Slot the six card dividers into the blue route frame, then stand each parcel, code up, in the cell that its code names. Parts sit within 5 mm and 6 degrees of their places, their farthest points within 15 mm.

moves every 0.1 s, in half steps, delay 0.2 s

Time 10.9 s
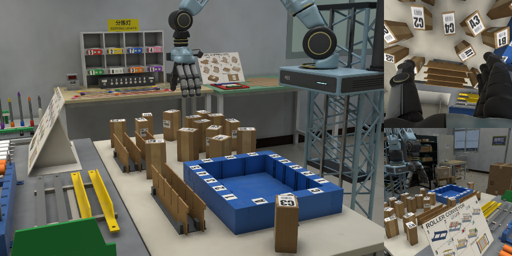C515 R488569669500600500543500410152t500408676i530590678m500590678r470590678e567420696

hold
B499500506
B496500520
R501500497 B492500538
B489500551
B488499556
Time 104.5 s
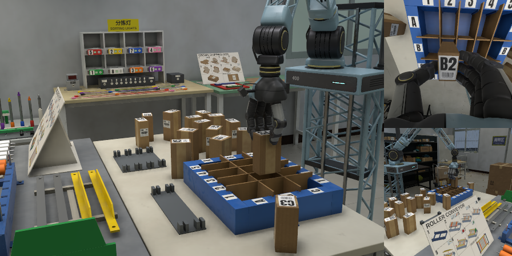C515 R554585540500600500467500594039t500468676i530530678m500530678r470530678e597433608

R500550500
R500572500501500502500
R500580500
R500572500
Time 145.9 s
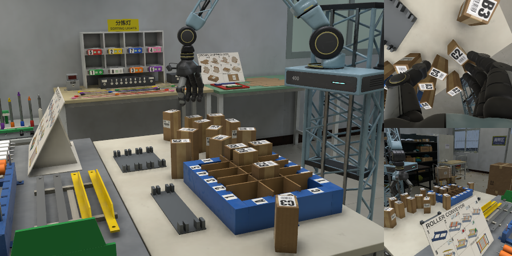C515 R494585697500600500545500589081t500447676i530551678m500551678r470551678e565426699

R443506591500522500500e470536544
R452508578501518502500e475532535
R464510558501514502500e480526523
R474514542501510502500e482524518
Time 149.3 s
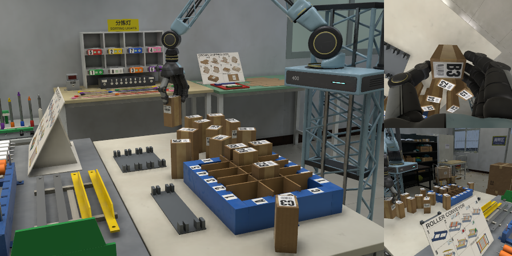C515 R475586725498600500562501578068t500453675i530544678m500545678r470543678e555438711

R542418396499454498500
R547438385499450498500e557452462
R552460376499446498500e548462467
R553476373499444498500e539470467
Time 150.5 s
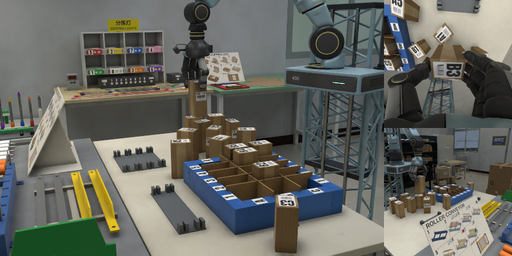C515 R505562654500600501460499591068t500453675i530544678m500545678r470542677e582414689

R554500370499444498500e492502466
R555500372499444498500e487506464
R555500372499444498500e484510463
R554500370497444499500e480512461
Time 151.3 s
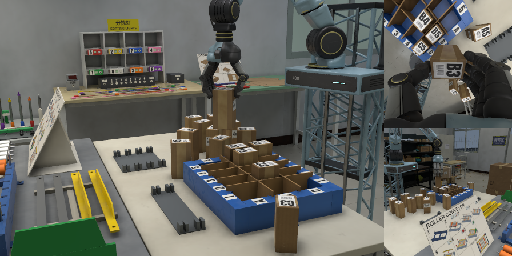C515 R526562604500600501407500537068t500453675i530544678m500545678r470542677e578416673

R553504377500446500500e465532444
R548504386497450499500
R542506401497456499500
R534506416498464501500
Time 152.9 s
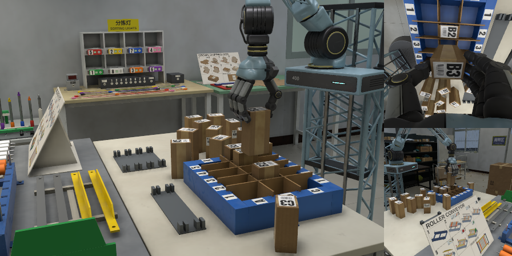C515 R547571556500600501406500465068t500453675i530544678m500545678r470542677e562433646

R501528502496500500500
R501554502495502498500
R500576500
R500590500e468542467
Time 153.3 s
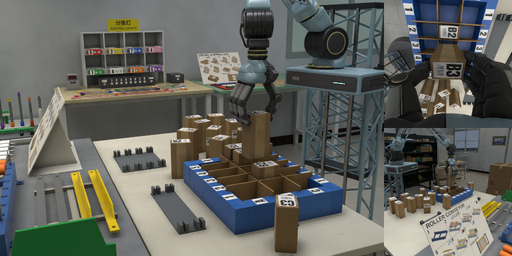C515 R547575556500600499406500466068t500453676i530544677m500544678r470542678e562434646

R500590500e469546464
R501582502e474542466
R501572502e482536469
R503556501e487528475
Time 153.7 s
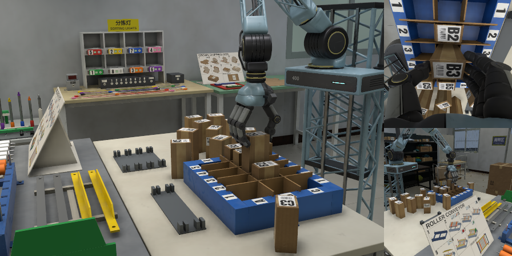C515 R547593556501600499406500466068t500453676i530544677m500544678r470542678e555442640

R501540502
R500526500
R498518501
R500510500
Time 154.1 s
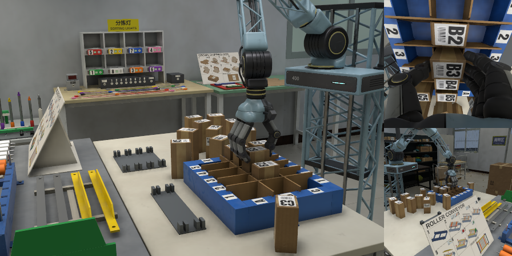C515 R547604556501600498406500466068t500453676i530544677m500544678r470542678e552449634

hold
hold
hold
R500500500t500508499i500496500m500495500r500497500
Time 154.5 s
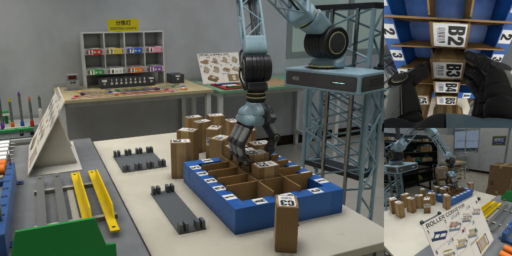C515 R547606556500600498406500466068t500453676i530544677m500544678r470542678e552450633

R500502500t500503500i500499500m500498500r500499500
Rt500499500i500501500m500501500r500501500
hold
Rt500499500i500501500m500501500r500501500
Rt500499500i500501500m500501500r500501500
R500498500t500498500i500502500m500502500r500502500
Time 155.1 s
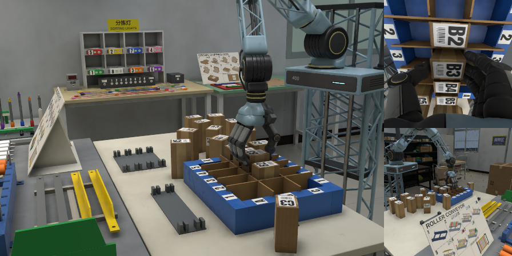C515 R547606556500600498406500466071t500451676i530545678m500546678r470543678e552450633

R500486500
R500470500t500500501i500498500m500498500r500498500
R500452500t500501500i500495500m500495500r500496500
R500442496t500501500
R503446474500504500500i500496500m500495500e512480510
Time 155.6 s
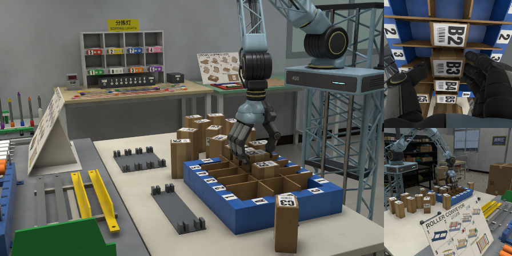C515 R547604556500600498406500466074t500449676i530546678m500547678r470544678e553448634

R504454446500510500500t500503500i500499500m500499500e510496488
R507468411502516499500t500508499i500498500m500498500r500497500e511516454
R511476383502522499500t500503500r500499500e515530428
R513484366501524502500t500505500e518542411
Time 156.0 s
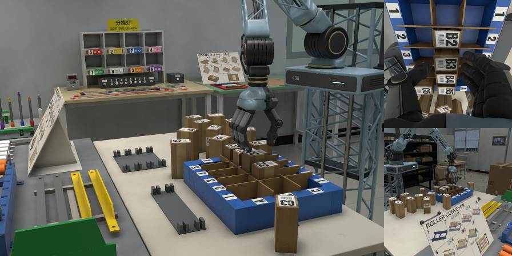C515 R548594553500600498405499468069t500450676i530542678m500542678r470541678e556444635

R513492361501524502500m500498500r500499500e521550407
R512496362501526502500t500506500i500497500m500496500r500497500e523560403
R511498360500526500500t500500501i500500501m500499500r500501500
R513500361498524501500t500501500
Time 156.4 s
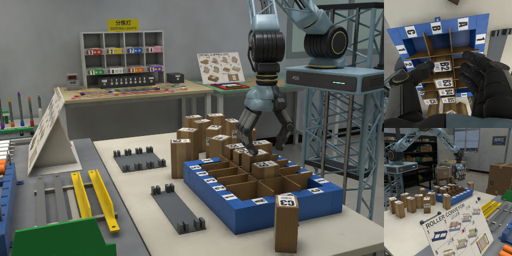C515 R550589525500600499401500485062t500456676i530541678m500541678r470540678e559452619

R513502369499524503500t500499500i500501500
R511504383499522503500m500501500e536574415
R509506397499518503500e532572430
R505510421498514501500
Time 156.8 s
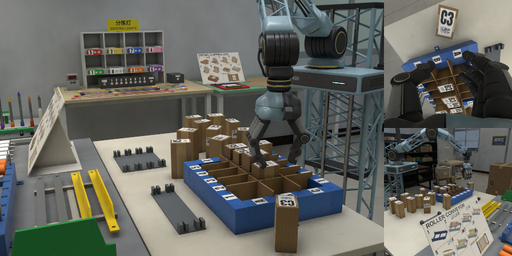C515 R553589497501600501400501503059t500458676i530540678m500540678r470540678e565467599

R505514439498510501500
R503522465498506501500
R499528485
R499528498498502501500
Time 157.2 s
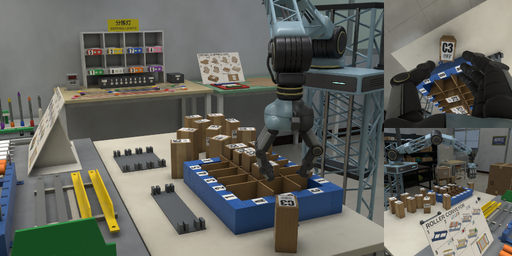C515 R555591479501600501401501514059t500457676i530540678m500540678r470540678e571481586

R497522499
hold
hold
hold
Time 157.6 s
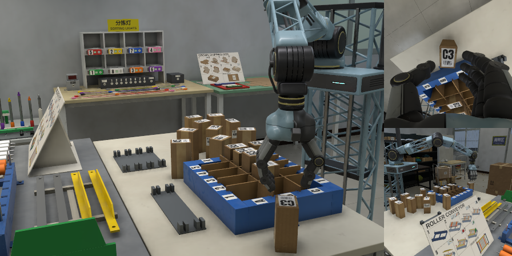C515 R555596477500600500401500516059t500457676i530540678m500540678r470540678e572485583

R501500502
R501502502
R501512502
R500524504498500501500
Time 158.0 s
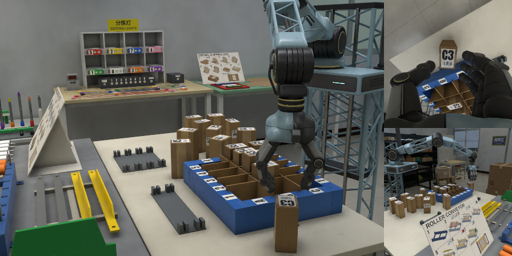C515 R555597477500600500401500516059t500457676i530540678m500540678r470540678e572486583

R500540504
R500546504
R501548502
R500544500t500502500i500498500m500498500r500498500
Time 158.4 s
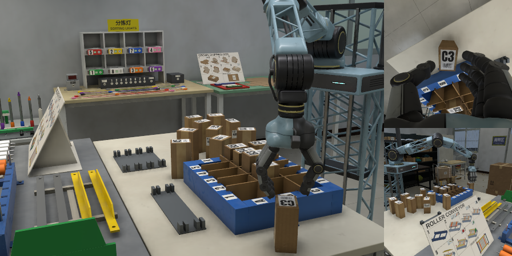C515 R555600478500600500401500516059t500457676i530540678m500540678r470540678e572487583

R500534500t500505500i500495500m500495500r500495500e494524496
R500522500
R500510500t500505500i500495500m500495500r500495500
R501504502t500505500i500495500m500495500r500495500
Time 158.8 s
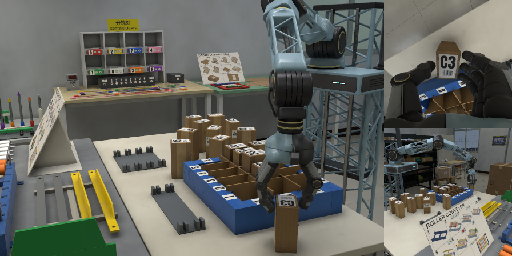C515 R555611478500600500401500516057t500459676i530539678m500539678r470539678e571492582

Rt500502500i500499500m500499500r500499500
Rt500505499i500499500m500498500r500499500
R500498500t500509498i500497499m500497499r500497499
R500486500i500496499m500496499
R499466503t500510498i500494499m500494499r500494499
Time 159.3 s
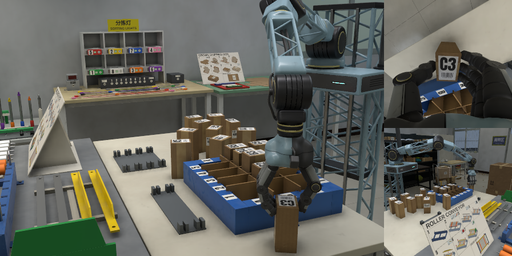C515 R555612478500600499401500516049t500462676i530535678m500535678r470535678e571493582

R500430504500502500500
R501400511500504500500t500510498m500494499
R505378524500510500500e501412538
R509372545500516500500e496398554
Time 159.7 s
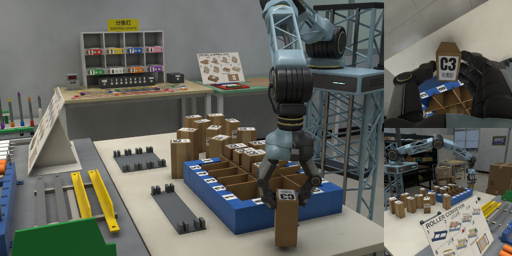C515 R555606478500600499401500516047t500464676i530534678m500534678r470534678e571488583

R511378566500522500500e492390569
R513394585502528499500e496388578
R517416601502536499500e505388582
R520436611502540499500
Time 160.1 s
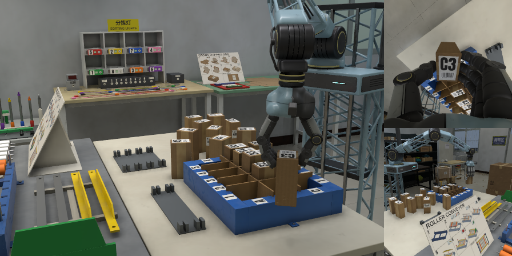C515 R556581486499600499404499526047t500464676i530534678m500534678r470534678e571468594

R523456623502542499500
R524470633501546497500
R523482640503550496500
R524488642503550496500e538418584
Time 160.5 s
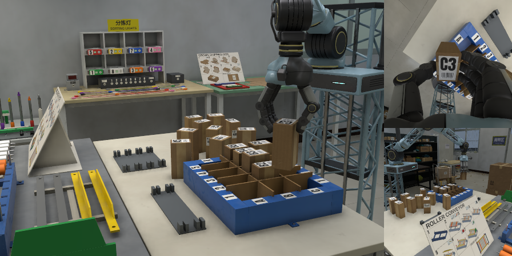C515 R560567508499600499414499551047t500464676i530534678m500534678r470534678e574445611

R524494638504548498500e539428579
R524496633502546499500e544436574
R521500619502542499500
R518502603502538499500
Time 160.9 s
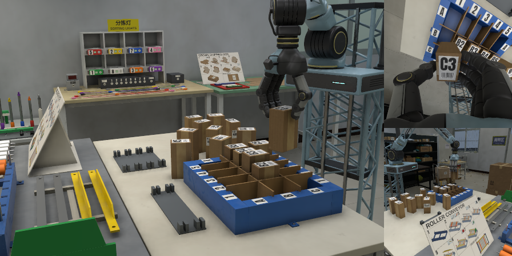C515 R564565533500600499433500574047t500464676i530534678m500534678r470534678e582427629

R513506581504530498500
R511508562502522499500
R506516539502514499500
R504524521
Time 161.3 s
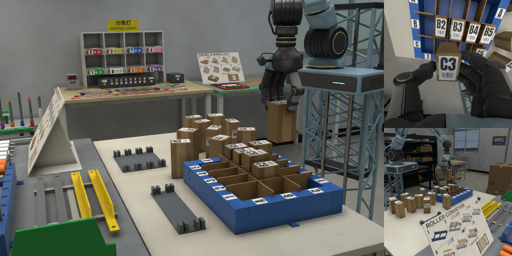C515 R568565556499600499457500590047t500464676i530534678m500534678r470534678e591417640

R501528506502502499500
R501524502
R501514502
hold
